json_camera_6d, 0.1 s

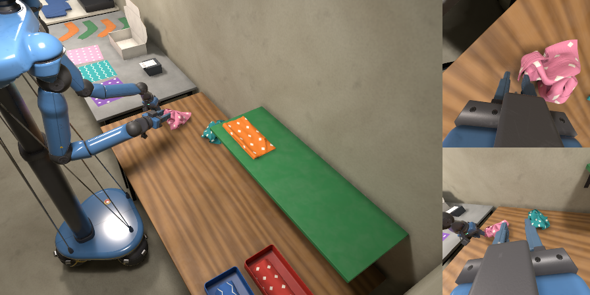R -292 -173 1618, 52 -39 76, 84 40 -37, 36. L -413 -232 2027, 27 53 80, 92 10 -38, 27. Base. Camera 1348, 2 -70 -72
{"right": {"position": [-0.292, -0.173, 1.618], "rotation": [0.158, -0.830, -0.535, 0.838, 0.399, -0.372], "gripper": 0.036}, "left": {"position": [-0.413, -0.232, 2.027], "rotation": [0.283, -0.842, 0.460, 0.919, 0.101, -0.380], "gripper": 0.027}, "base": [0.000, 0.000, 0.000]}

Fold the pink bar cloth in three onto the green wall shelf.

{"right": {"position": [-0.292, -0.173, 1.619], "rotation": [0.158, -0.830, -0.535, 0.838, 0.399, -0.372], "gripper": 0.036}, "left": {"position": [-0.411, -0.228, 2.035], "rotation": [0.283, -0.842, 0.460, 0.919, 0.101, -0.381], "gripper": 0.027}, "base": [0.000, 0.000, 0.000]}
